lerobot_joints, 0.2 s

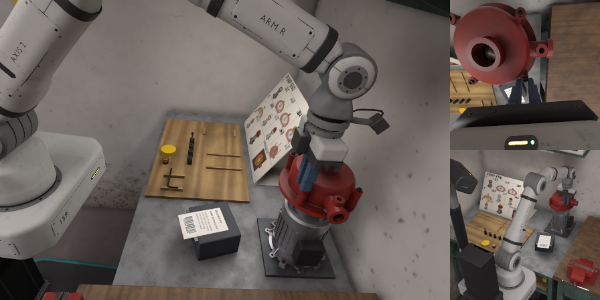R joints 1 35 79 0 66 -8, 674 -15 291, 0 0 -100, 12 -99 0, 12. Torso joints 476. Base. Camera 507 -429 637, 1 82 -58, 99 7 11
{"j1.pos": 1.4, "j2.pos": 35.1, "j3.pos": 79.0, "j4.pos": -0.2, "j5.pos": 66.0, "j6.pos": -8.4, "grip.pos": 11, "t1.pos": 475.7, "forward.pos": 0.0, "left.pos": 0.0, "turn_left.pos": 0.0}

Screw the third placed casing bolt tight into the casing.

{"j1.pos": 1.4, "j2.pos": 35.1, "j3.pos": 79.0, "j4.pos": -0.2, "j5.pos": 66.0, "j6.pos": -7.9, "grip.pos": 21, "t1.pos": 475.7, "forward.pos": 0.0, "left.pos": 0.0, "turn_left.pos": 0.0}
